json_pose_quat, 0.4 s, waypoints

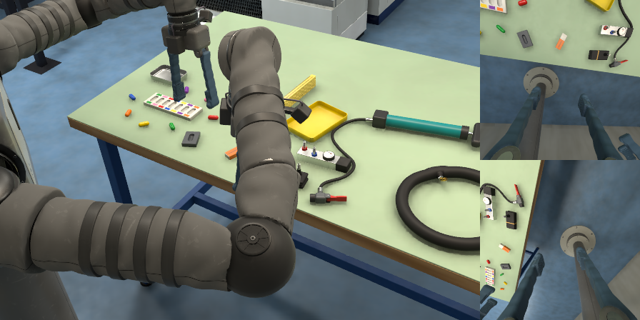R 459 -133 243, -5 15 -99, -49 -86 -11, 71. L 471 152 237, -5 -16 -99, 51 -85 12, 82. Camera 164 -892 915, 28 73 -63, 91 -41 -8
{"right": {"position": [0.459, -0.133, 0.243], "rotation": [0.067, -0.964, 0.252, 0.046], "gripper": 0.071}, "left": {"position": [0.471, 0.152, 0.237], "rotation": [0.073, 0.962, 0.259, -0.043], "gripper": 0.082}}

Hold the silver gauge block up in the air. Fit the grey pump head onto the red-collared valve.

{"right": {"position": [0.534, -0.111, 0.186], "rotation": [0.139, -0.855, 0.493, 0.081], "gripper": 0.049}, "left": {"position": [0.574, 0.118, 0.185], "rotation": [0.147, 0.845, 0.508, -0.073], "gripper": 0.065}}
